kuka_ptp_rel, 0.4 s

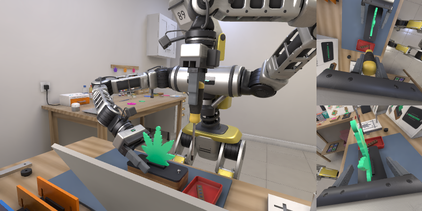R joints 77 42 -95 99 -46 37 -70, 430 1 63, -5 87 -50, 100 6 0, 96. L joints 130 29 -110 94 125 -89 151, 422 109 253, -1 0 -100, -100 -4 1, 29. Torso joints 293. Base. Camera 839 275 314, -82 -54 -18, -55 83 3

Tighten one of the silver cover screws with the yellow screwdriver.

R: PTP_REL {A1 -3.01, A2 5.40, A3 2.19, A4 -0.46, A5 1.77, A6 3.96, A7 -5.36}
L: PTP_REL {A1 -3.05, A2 -3.95, A3 1.50, A4 -1.20, A5 -1.41, A6 1.51, A7 -9.05}
L: GRIP(19.1)
